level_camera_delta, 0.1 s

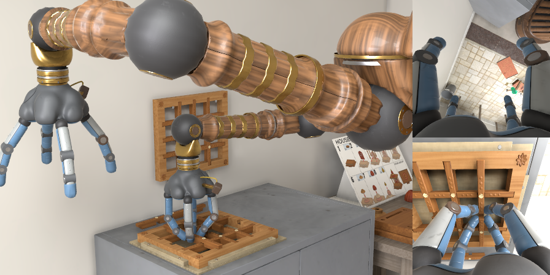R -49 560 1469, 2 100 -3, -100 2 6, 20, tips 0 -20 178, 19 1 178, 1 19 178, -19 -1 178. L -304 295 1132, -4 100 6, 90 1 44, 195, tips 0 110 179, 110 0 179, 0 -110 179, -110 0 179. Base. Camera 600, 0 20 98, 100 2 0

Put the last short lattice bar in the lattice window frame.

R500501501500501501485t500505497i496495498m496496498r505503498 L500500500500500500500 B500500500
